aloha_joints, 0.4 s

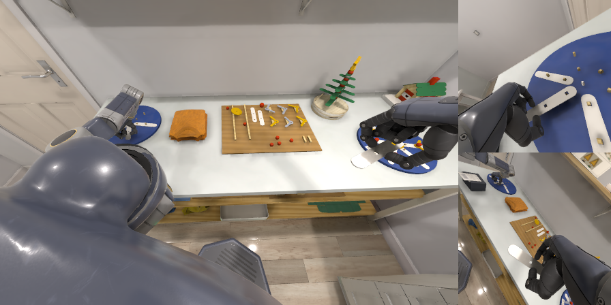R joints 49 99 -49 104 109 -89 5, 393 -106 351, 0 0 -100, 50 87 0, 10, tips 18 29 106, 18 64 108, 6 45 64, -10 42 58, -22 42 53. L joints 83 74 -86 48 41 -95 109, 270 734 28, 0 0 -100, 80 -60 0, 10, tips 18 -29 107, 18 -64 108, 6 -44 64, -10 -42 57, -22 -41 53. Torso joints 582. Base. Head 32 53. Camera 96 41 585, 51 32 -80, 53 -85 0
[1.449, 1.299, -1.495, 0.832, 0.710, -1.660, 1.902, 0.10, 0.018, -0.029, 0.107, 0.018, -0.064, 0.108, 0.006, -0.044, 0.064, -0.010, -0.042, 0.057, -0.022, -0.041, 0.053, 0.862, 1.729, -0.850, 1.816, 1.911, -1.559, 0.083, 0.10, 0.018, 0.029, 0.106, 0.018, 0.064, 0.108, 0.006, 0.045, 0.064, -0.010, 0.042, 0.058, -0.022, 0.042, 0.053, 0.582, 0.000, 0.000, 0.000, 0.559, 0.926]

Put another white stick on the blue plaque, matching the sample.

[1.448, 1.298, -1.495, 0.835, 0.710, -1.663, 1.906, 0.00, 0.018, -0.032, 0.105, 0.019, -0.059, 0.105, 0.006, -0.044, 0.064, -0.011, -0.042, 0.058, -0.021, -0.041, 0.053, 0.862, 1.729, -0.850, 1.816, 1.911, -1.559, 0.083, 0.00, 0.017, 0.032, 0.105, 0.019, 0.059, 0.106, 0.006, 0.045, 0.064, -0.011, 0.042, 0.057, -0.022, 0.042, 0.052, 0.582, 0.000, 0.000, 0.000, 0.559, 0.926]
